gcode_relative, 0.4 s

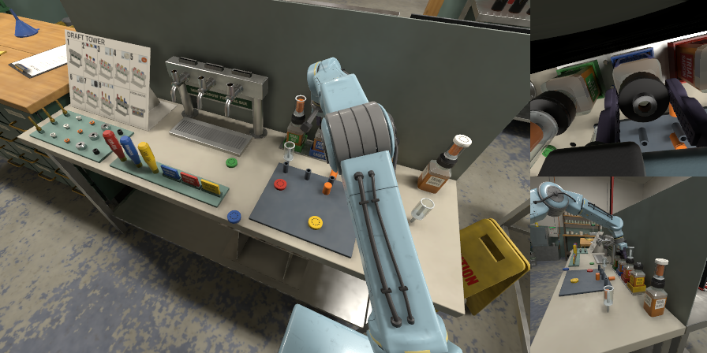R 698 324 951, 30 -1 -95, -1 -100 1, 46. Base. Camera 8 215 1472, 59 26 -76, 41 -91 0

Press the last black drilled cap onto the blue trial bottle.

G91 G1 X0.0 Y-0.2 Z12.0 A0.0 B0.0 C0.0 S55.7
